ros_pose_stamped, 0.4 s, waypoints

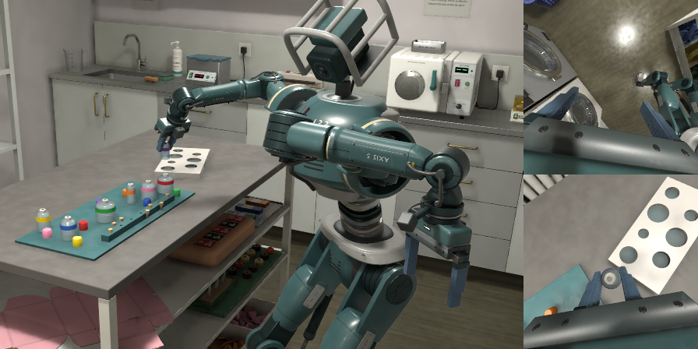R 325 -640 122, 19 -47 -86, -92 -38 1, 32. L 164 571 203, 0 0 -100, 0 -100 0, 110. Base. Camera 817 1320 706, -38 -87 -32, -92 39 4
right_pose: {position: {x: 0.3253, y: -0.6401, z: 0.1220}, orientation: {x: 0.803, y: -0.536, z: 0.216, w: 0.147}}
right_gripper: {position: 0.0315}
left_pose: {position: {x: 0.1637, y: 0.5710, z: 0.2032}, orientation: {x: 1.000, y: 0.000, z: 0.000, w: 0.000}}
left_gripper: {position: 0.1100}
base: {forward: 0.0000, left: 0.0000, turn_left: 0.000}

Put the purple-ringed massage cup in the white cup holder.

right_pose: {position: {x: 0.2196, y: -0.7437, z: 0.1199}, orientation: {x: 0.733, y: -0.627, z: 0.198, w: 0.174}}
right_gripper: {position: 0.0189}
left_pose: {position: {x: 0.1637, y: 0.5711, z: 0.2032}, orientation: {x: 1.000, y: 0.000, z: 0.000, w: 0.000}}
base: {forward: -0.0001, left: -0.0001, turn_left: 0.000}
